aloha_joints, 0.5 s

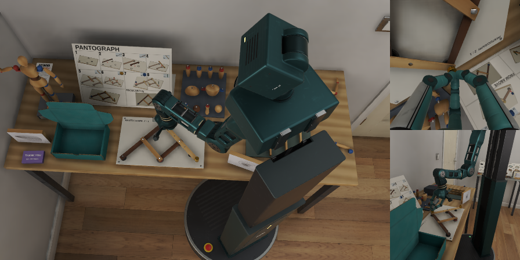R joints -26 8 88 6 -109 23, 431 155 870, 44 4 -90, 90 6 44, 0, tips 0 -5 152, 8 4 154, -8 5 154. Torso joints 812. Base. Camera -245 355 2328, 36 -19 -92, -48 -88 0
[-0.449, 0.145, 1.539, 0.101, -1.905, 0.402, 0.00, 0.000, -0.005, 0.152, 0.008, 0.004, 0.154, -0.008, 0.005, 0.154, 0.812, 0.000, 0.000, 0.000]

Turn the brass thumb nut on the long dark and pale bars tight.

[-0.335, 0.176, 1.495, -0.187, -1.821, -0.900, 0.00, 0.000, -0.003, 0.150, 0.002, 0.000, 0.150, -0.002, 0.001, 0.150, 0.812, 0.000, 0.000, 0.000]
